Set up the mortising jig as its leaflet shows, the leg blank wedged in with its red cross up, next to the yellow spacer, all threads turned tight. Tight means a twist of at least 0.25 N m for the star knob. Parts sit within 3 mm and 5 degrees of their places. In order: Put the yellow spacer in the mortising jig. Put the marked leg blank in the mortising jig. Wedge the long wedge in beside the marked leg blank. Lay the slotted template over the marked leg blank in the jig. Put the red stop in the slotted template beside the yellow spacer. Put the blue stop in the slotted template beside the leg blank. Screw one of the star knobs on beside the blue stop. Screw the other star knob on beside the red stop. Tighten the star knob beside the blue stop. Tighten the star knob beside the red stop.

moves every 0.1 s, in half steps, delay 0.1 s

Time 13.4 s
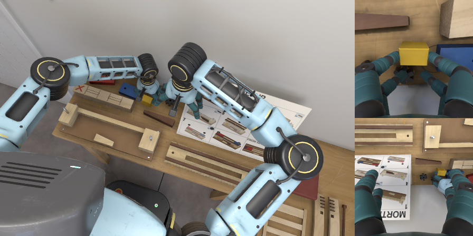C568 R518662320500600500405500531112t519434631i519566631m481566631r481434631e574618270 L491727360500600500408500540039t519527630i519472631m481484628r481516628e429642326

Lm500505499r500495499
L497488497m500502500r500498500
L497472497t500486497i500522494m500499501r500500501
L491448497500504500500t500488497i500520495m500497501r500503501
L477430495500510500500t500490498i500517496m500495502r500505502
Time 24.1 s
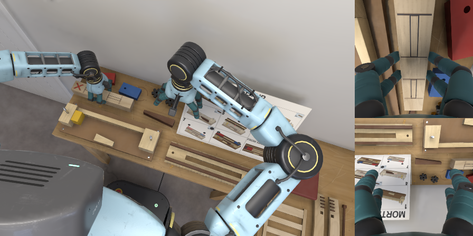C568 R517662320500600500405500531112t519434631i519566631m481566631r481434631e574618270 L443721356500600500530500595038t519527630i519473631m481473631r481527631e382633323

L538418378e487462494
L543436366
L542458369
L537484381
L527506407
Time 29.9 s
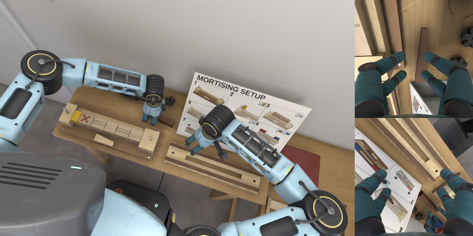C568 R543698298500600500415500448087t519448631i519551631m481551632r481449632e591633239 L500718333499600499536502593027t519522630i519480630m481480630r481520630e429638327

R561594442499416498500 L558532490
R556590446501424497500 L529522493r500502500
R550584452501438497500
R538570462502456499500
R527554472499474498500
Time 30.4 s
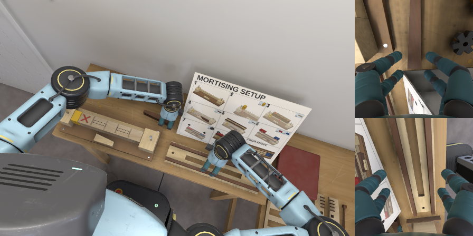C568 R556717287500600500457500410088t519448631i519552631m481551631r481448632e592636225 L513724332499600500538501593037t519527631i519473631m481473631r481526631e442643321

R513532483
R506514492
hold
hold
hold
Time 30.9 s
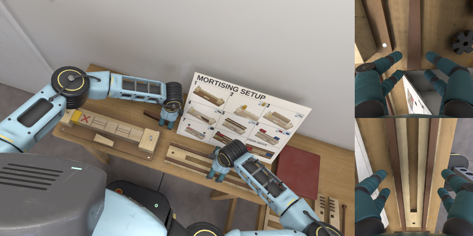C568 R560725284500600500468500405088t519448631i519552631m481551631r481448632e592637223 L513724332500600500538500593037t519527631i519473631m481473631r481527631e442643321

hold
hold
R496496499 L496498499
L494498500
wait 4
L497502499
L497506499
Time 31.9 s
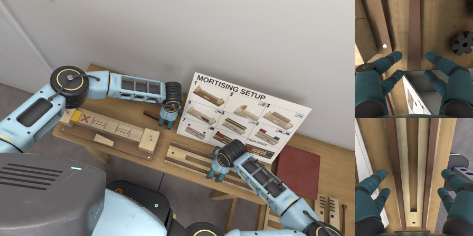C568 R559724284500600500468500405088t519448631i519552631m481551631r481448632e592637223 L513724332500600500538500593037t519527631i519473631m481473631r481527631e441643321

L497510499
L497512499
L497514499
L497514499
L497514499
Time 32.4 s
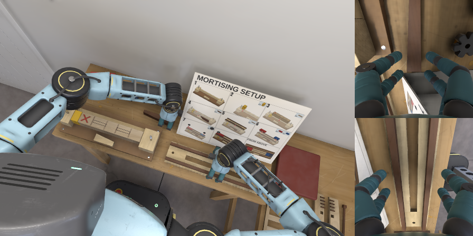C568 R559724284500600500468500405088t519448631i519552631m481551631r481448632e592637223 L513726332500600500538500593037t519527631i519473631m481473631r481527631e442644320

L497514499
L497514499
L497514499
L497512499
hold
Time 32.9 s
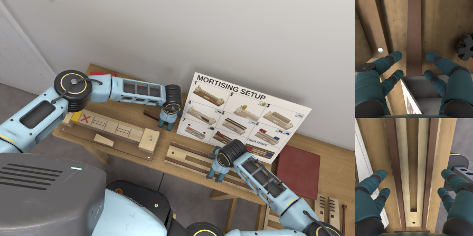C568 R559724284500600500468500405088t519448631i519552631m481551631r481448632e592637223 L513730332500600500538500593037t519527631i519473631m481473631r481527631e443646319

hold
hold
Lt500489500i500511500m500511500r500489500
L497500499t500495499i500508498m500508498r500492498
Lt500497500i500504500m500504500r500497500
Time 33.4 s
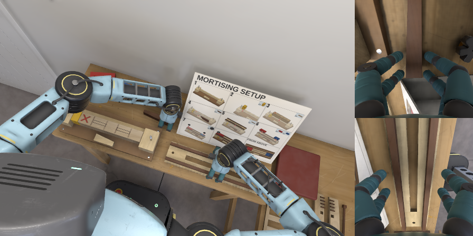C568 R559724284500600500468500405088t519448631i519552631m481551631r481448632e592637223 L513731332500600500538500593028t519521631i519478631m481478631r481522631e443647319

Lt500495500i500505500
Lt500496500i500503500m500499500
Lt500498500i500504500
Lt500493497i500512496m500514496r500487496
Lt500484493i500524489m500526490r500475490
Lt500479490i500532483m500533484r500468484
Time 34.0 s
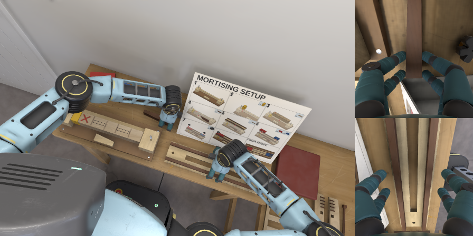C568 R559724284500600500468500405088t519448631i519552631m481551631r481448632e592637223 L513731332500600500538500593021t519518631i519482631m481479631r481521631e443647319

Li500531483
hold
Li500531483
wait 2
L497480499
L497458499
L496422499
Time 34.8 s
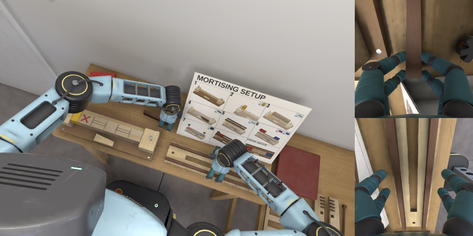C568 R559724284500600500468500405088t519448631i519552631m481551631r481448632e592637223 L513730332500600500538500593018t519517630i519483631m481480631r481520630e443647319

L494396496
L487380485
L473378469500504500500
L451388440498512501500
L431406417498520501500
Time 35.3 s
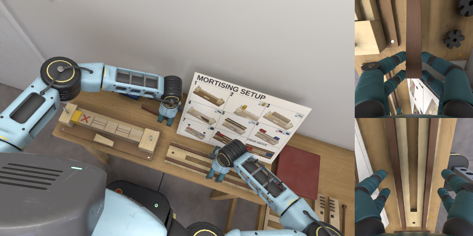C568 R559724284500600500468500405088t519448631i519552631m481551631r481448632e592637223 L512711330501600501538499593018t519517630i519483631m481480631r481520630e437636324

L414430397499528503500
L406456385499534503500
L402486380499538503500e440474511
Re502492506 L402516380499538503500
L409550389499534503500
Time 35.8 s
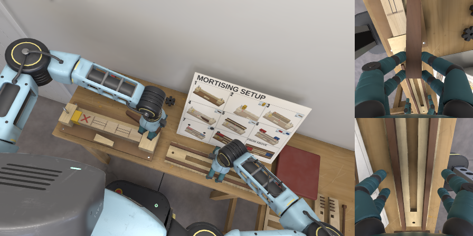C568 R559724284500600500468500405088t519448631i519552631m481551631r481448632e592637223 L496697311501600501555498584018t519517630i519483631m481480631r481520630e423626328

L420576402497528503500
L438594425
L458598448496510501500
L476584470498504501500
L487564485
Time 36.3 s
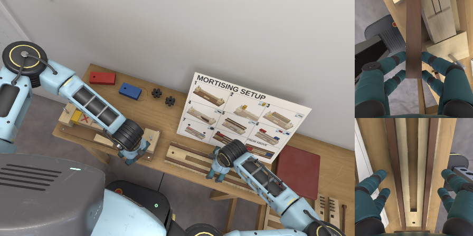C568 R559724284500600500468500405088t519448631i519552631m481551631r481448632e592636223 L481712292500600500569500573018t519517630i519483631m481480631r481520630e419632329

L494536494
L497516497
hold
L497500499
hold
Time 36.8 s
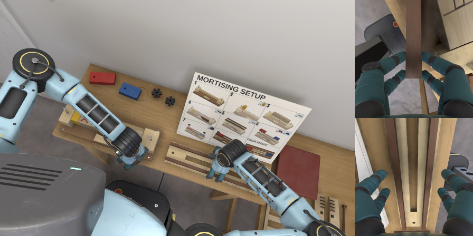C568 R559724284500600500468500405088t519448631i519552631m481551631r481448632e592636223 L480720291500600500569500572018t519517630i519483631m481480631r481520630e420636328

hold
L498500501t500479490i500534479m500534481r500467483
L497504503i500535479m500535480r500466482
L497508505498500501500
L496510508
R497502499 L496510506
R497506499 L493510504
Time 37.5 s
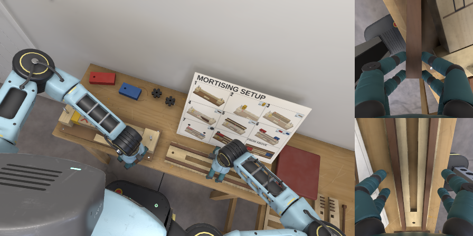C568 R559724284500600500468500405088t519448631i519552631m481551631r481448632e592636223 L479722292500600499569501572018t519517630i519483630m481481630r481520630e419637328

R496510501 L492510502
R496512501503500501500 L492510502
R496514501 L492510501
R498514501 L492512501
R497514499 L492512501
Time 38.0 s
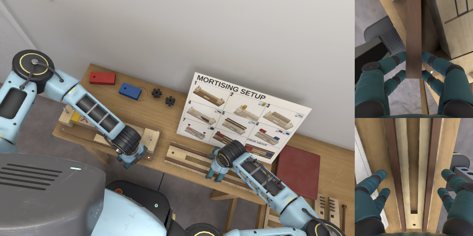C568 R559727284500600501468500405088t519448631i519552631m481551631r481448632e592637224 L478724292500600499569501572018t519517630i519483630m481481630r481520630e419638328

R497514499 L492512501
R497514499 L492508501
R497512499 L494506500
R497510499t500512500i500488500m500489500r500510500 Lt500489496i500519491m500519492r500482493
R497508499 Lt500499500i500499500m500499500r500499500
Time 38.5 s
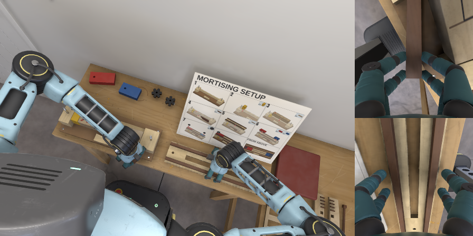C568 R559730284499600501468500405088t519448631i519552631m481551631r481448632e592638225 L477726293500600499569501572018t519517630i519483630m481481630r481520630e418639328

Rt500505500r500510500 Lt500502500i500498500m500498500r500502500
Rt500498500i500501500m500501500r500503500 Lt500504500i500496500m500496500r500504500
Rt500507500i500492500m500492500r500507500 Lt500507500i500494500m500495500r500506500
Rt500519499i500475498m500476498r500523498 Lt500507500i500493500m500495500r500507500
Rt500528495i500460491m500460491r500538492 Li500495500m500497500r500503500
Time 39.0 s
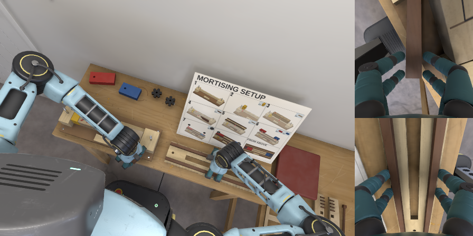C568 R559731284500600501468501405072t519456631i519544631m481544631r481456631e592638226 L477726293500600499569501572030t519523630i519477631m481475631r481525631e418639328

Rt500529494i500457489m500457489r500541490
L497496499t500501500
Rt500528495 L497484497500502500500
L496472493500500500500
Rm500459490r500539491 L494468481500494500500
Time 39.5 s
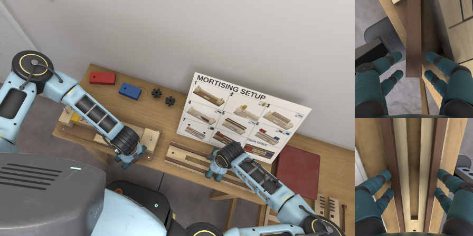C568 R559731284499600500468500405069t519458630i519543631m481543631r481457631e592638226 L477725293499600499570501572037t519527630i519473631m481473631r481527631e418639328

L493472466500482500500
Rt500527496i500459490 L490482455502460499500
L490492449502440499500
L488506449502436499500e515528493
L489516453500444500500
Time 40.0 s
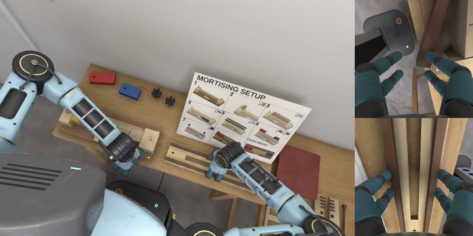C568 R559731284499600501468500405069t519458631i519543631m481543631r481457631e592638226 L476721285500600500551500586037t519527630i519473631m481473631r481527631e418639328

L490526463500464500500
L495530477
L497524497502488499500
L501514515502484499500
L504506530506476498500
